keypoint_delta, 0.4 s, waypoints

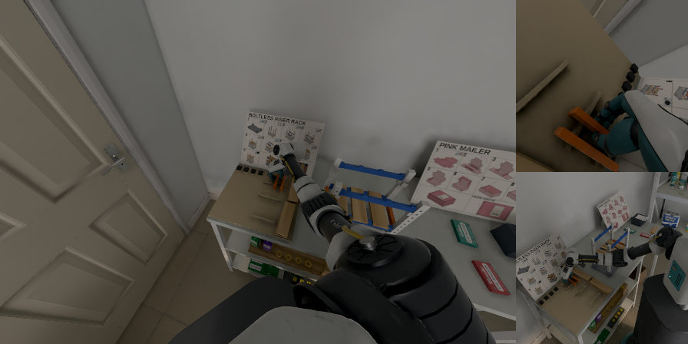R 101 676 614, 22 97 7, -93 19 30, 7, tips 15 36 124, 23 59 125, 6 58 125, -10 40 64, -21 40 57. Base. Camera 712, 0 71 70, 100 0 0

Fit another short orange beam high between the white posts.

R498464502492501502506498497t502517494i499492497m499492496r500500497l501501498 B500500500
